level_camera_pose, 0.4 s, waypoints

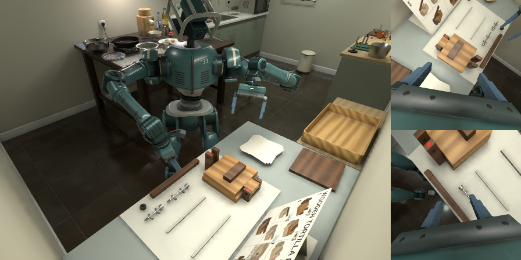R -78 659 680, 33 93 13, 35 1 -94, 64. L 226 522 838, -17 87 -47, -94 0 35, 110. Base. Camera 824, 0 59 81, 100 -1 0
R481665420533593513535501406064 L557631460483587453406500535110 B500500500

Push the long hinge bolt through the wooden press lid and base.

R481665420534593513534501406064 L557631460483586453406500535110 B500501473
